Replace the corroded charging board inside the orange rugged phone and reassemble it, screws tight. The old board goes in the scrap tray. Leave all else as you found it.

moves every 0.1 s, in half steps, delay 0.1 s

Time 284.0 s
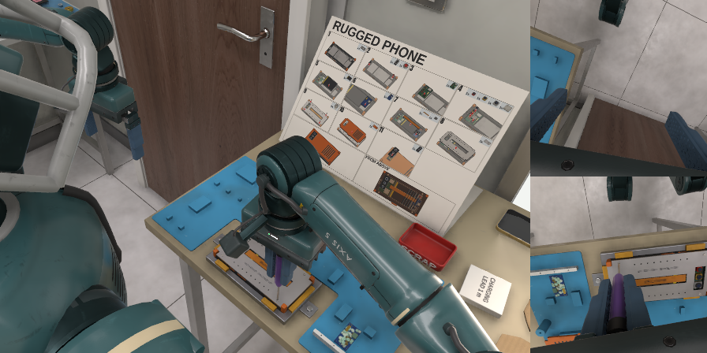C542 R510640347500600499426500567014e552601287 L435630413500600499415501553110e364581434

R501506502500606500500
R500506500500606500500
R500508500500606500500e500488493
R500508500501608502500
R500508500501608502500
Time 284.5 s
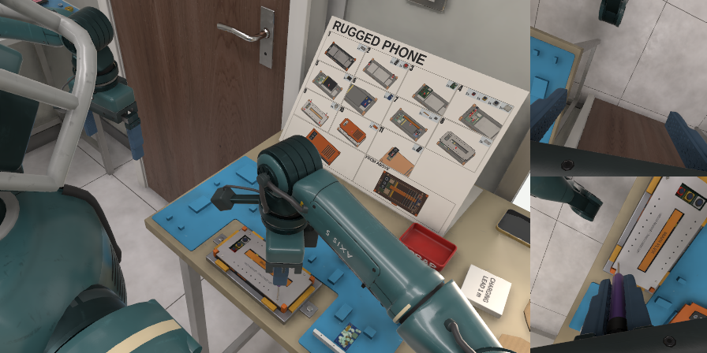C542 R510640348500600499513501599014e552598287 L435630413500600499415501553110e364581434

R500508500500606500500
R500508500500606500500
R500508500500608500500e498488497
R500508500500608500500e498486497
R500508500500608500500e499490496
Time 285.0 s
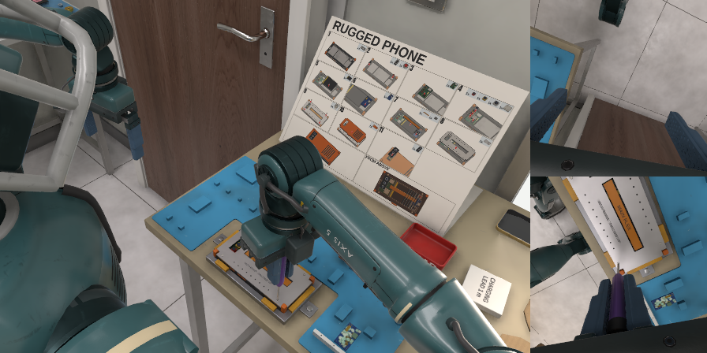C542 R510640348500600500589500546014e552595286 L435630413500600498415501553110e364581434

R500508500500606500500e499492498
R500508500500608500500e499492498
R500508500500608500500e499492498
R500508500500606500500e499492498
R499508498498608501500e499492498
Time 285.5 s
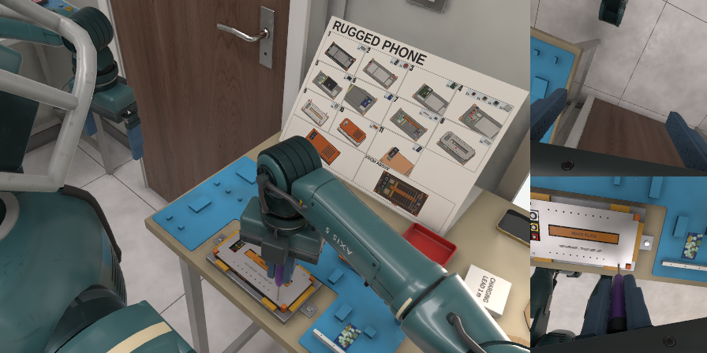C542 R511640348500600500593500462014e551592285 L435630413500600499415501553110e364581434

R499508498500608503500e498492497
R500508500501608502500e498490494
R500508500500600500500
R500504500498550501500
R500500500498500501500
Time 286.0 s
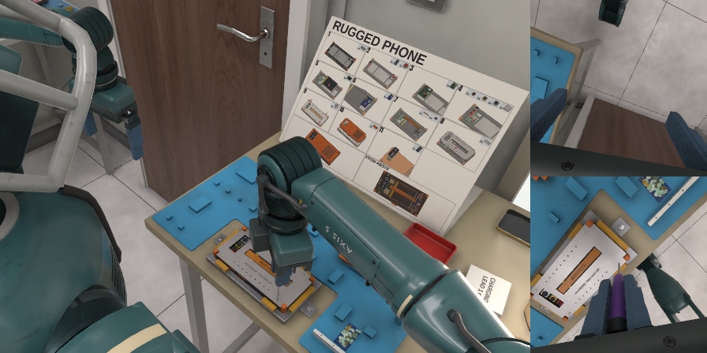C542 R511640348500600500515500401014e550589284 L435630413500600499415501553110e364581434

R500496500500486500500
R500494500500484500500
R500496500500452500500
R500500500500418500500
R500506500500422500500
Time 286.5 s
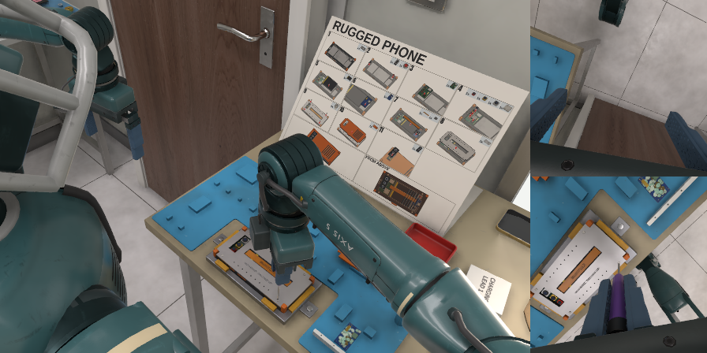C542 R511640348500600500530500405014e550590284 L435630413500600498415501553110e364581434

R500508500500454500500
R500506500500520500500
R500504500500570500500e498488497
R500494500500550500500
R500484500500506500500
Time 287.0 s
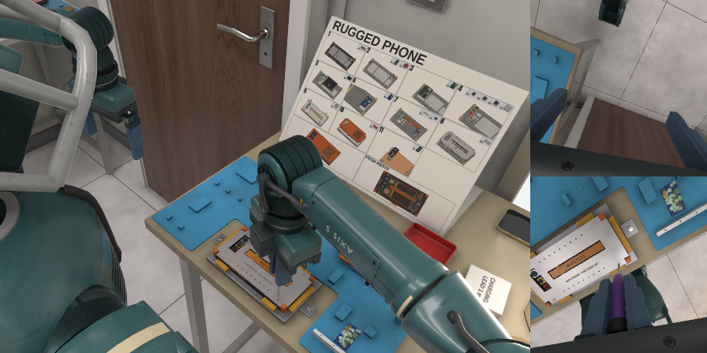C542 R511640348500600500542500409014e551591285 L435630413500600499415501553110e364581434

R500484500500490500500
hold
hold
hold
R477500519500486500500
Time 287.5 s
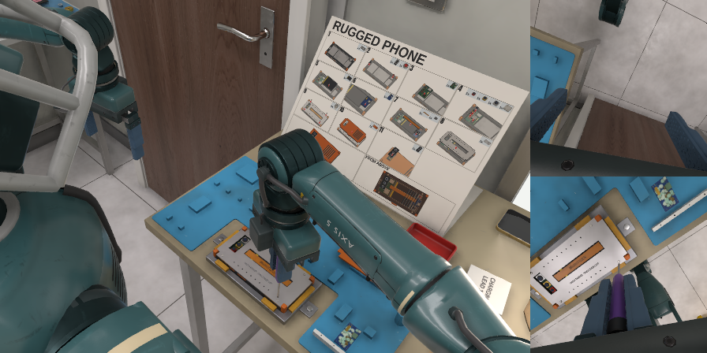C542 R511638348500600500540500409014e550589284 L435630413500600498415501553110e364581434

R455500540500472500500
R443500551500464500500
R443500554500464500500
R445498553500464500500
R442498552501464502500
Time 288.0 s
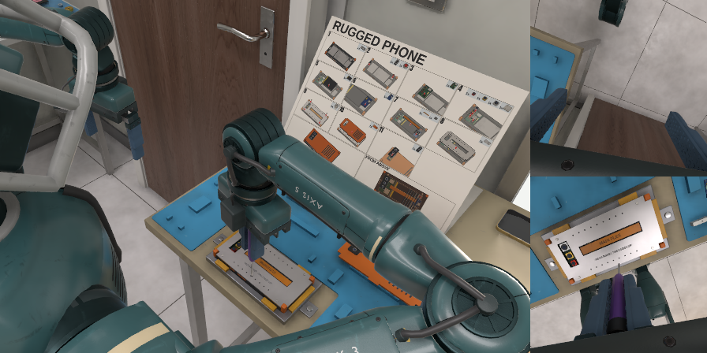C542 R499638359500600499563499422014e549587301 L435630413500600499415501553110e364581434

R443500551501464502500
R450500547500462500500e472492567
R467500529500438500500e482500543
R488500511501410502500e495512516
R500500500501398502500
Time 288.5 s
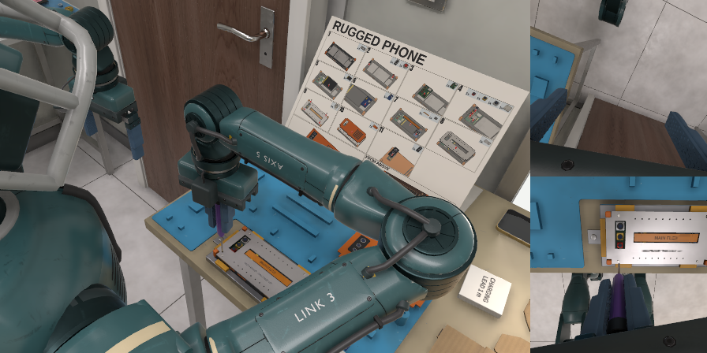C542 R487638370500600499591500458014e542586319 L435631413500600498415501553110e364581434

R502498499500394500500
R500500500500394500500
R500500500500394500500
R502502499500392500500
R500500500500392500500
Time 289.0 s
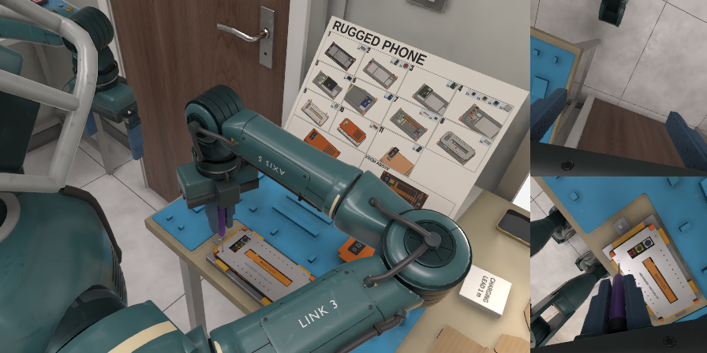C542 R487637370500600500586501551014e543592320 L435630413500600499415501553110e364581434

R500500500500394500500
R500500500500394500500e499514506
R500500500500394500500e501506502
R500500500500394500500e499484496
R499500498500394500500
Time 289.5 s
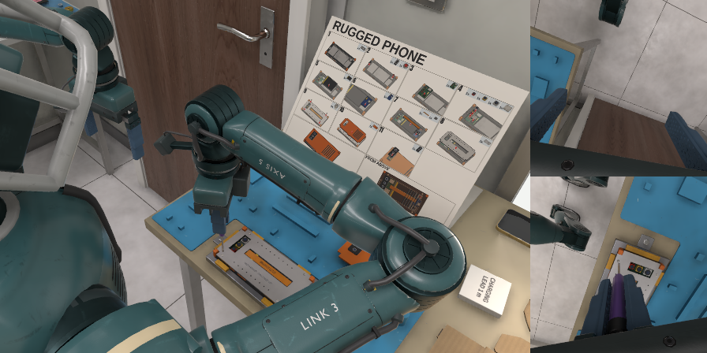C542 R487637370500600500506500600014e543596322 L435630413500600498415501553110e364581434

R500500500500394500500
R500500500500392500500e500506503
R500500500500392500500e500490497
R500500497500394500500
R502500499500394500500e498508504
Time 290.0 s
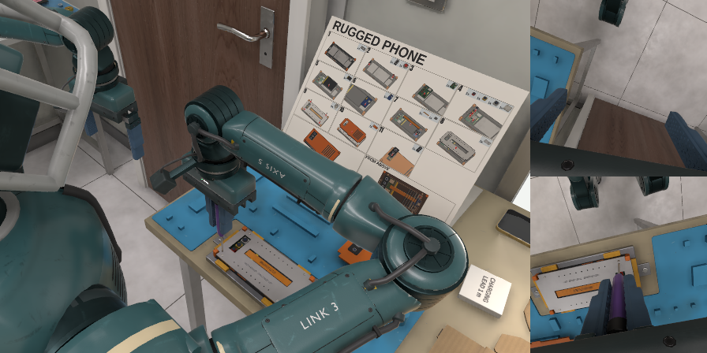C542 R487638369500600500421500561014e543595321 L435630413500600499415501553110e364581434

R500500500499392498500e500504503
R498500501499394498500e500486497
R500502500500394500500
R502502499500402500500
R502502499500436500500
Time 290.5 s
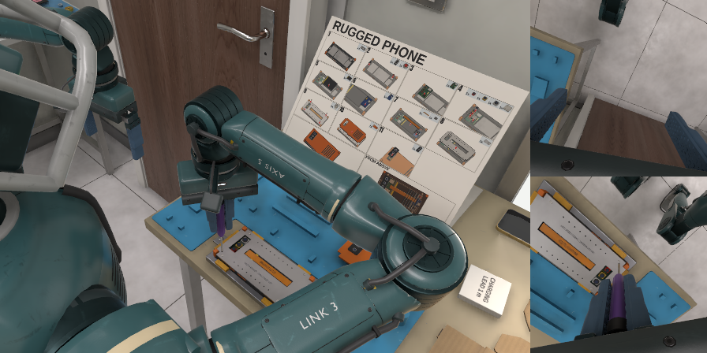C542 R487638369500600500402500478014e543595321 L435630413500600498415501553110e364581434

hold
hold
hold
R498506501500498500500
R498512501
R500514500e498502501
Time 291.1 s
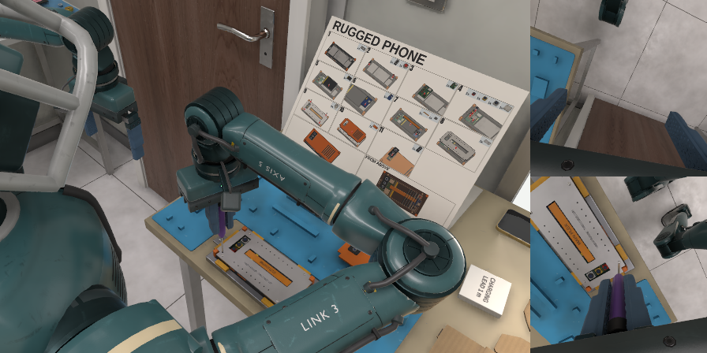C542 R487638369500600500412500452014e543597322 L435630413500600498415501553110e364581434

R500510500e502496496
Re498500501
hold
hold
hold
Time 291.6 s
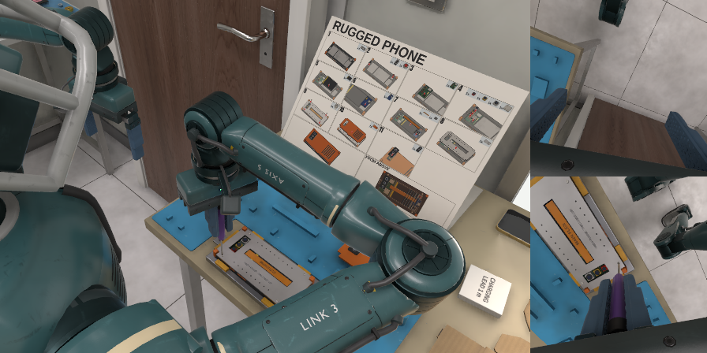C542 R487640369500600500413500451014e543597322 L435630413500600499415501553110e364581434

R500506500500546500500
R500506500500592500500
R500506500500614500500e499482496
R500506500500616500500
R500506500500616500500
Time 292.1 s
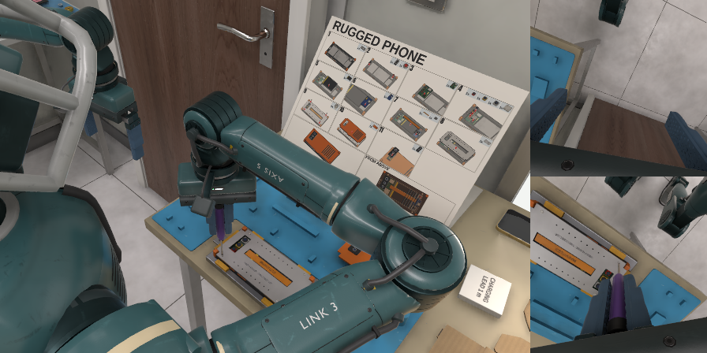C542 R487640369500600500400500501014e543595321 L435630413500600499415501553110e364581434

R500506500500616500500
R500506500501616502500e500482493
R500506500501614502500
R500506500500614500500
R500506500500614500500
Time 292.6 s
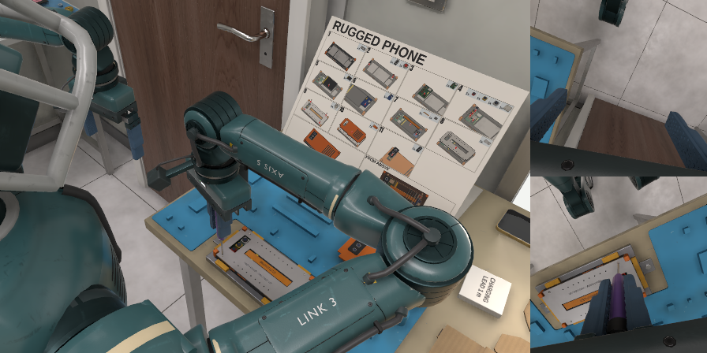C542 R487640369500600500451500587014e543590320 L435630413500600499415501553110e364581434

R502506499500616500500e499478491
R502506499501616502500
R502506499500616500500
R500506500500616500500
R500506500500616500500e494474495
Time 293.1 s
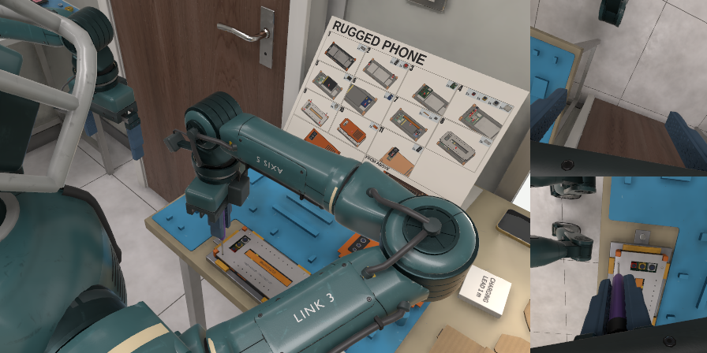C542 R487640370500600500541500591014e542584318 L435630413500600499415501553110e364581434

R499506498500614500500
R499506498500616500500
R502506499500614500500
R502506499498614501500
R499506498498616501500e491474494
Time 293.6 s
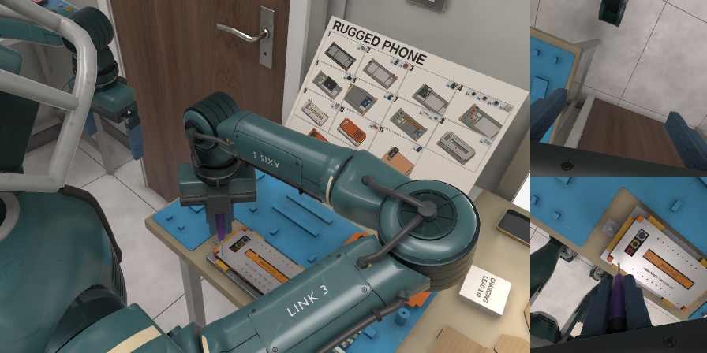C542 R487640370500600500600500501014e540578317 L435630413500600499415501553110e364581434

R499506498500616500500
R499506498500616500500
R499506498500616500500
R500506500498616501500e485468496
R499506498498616501500
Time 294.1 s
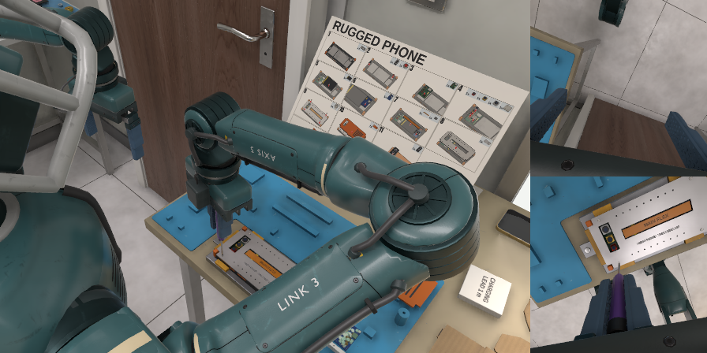C542 R487640369500600500551500414014e537571316 L435630413500600499415501553110e364581434

R499506498500606500500
R499496498500554500500
R500486500500492500500
R501486502500440500500
R500494500500408500500
